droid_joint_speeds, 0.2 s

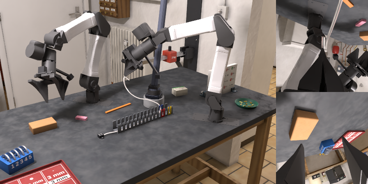R joints -21 -19 126 45 64 -14, 322 -333 116, 55 25 -79, -7 96 26, 75. L joints 88 -6 112 22 91 -1, 80 -110 169, 5 -78 -62, 100 4 2, 0. Camera 1270 355 605, -88 -30 -38, -33 95 0

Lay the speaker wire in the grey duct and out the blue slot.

[0.00, 0.00, 0.00, 0.00, 0.00, 0.00, 0.00, -0.27, 0.33, 0.25, -0.56, -0.01, 0.00, 1.00]
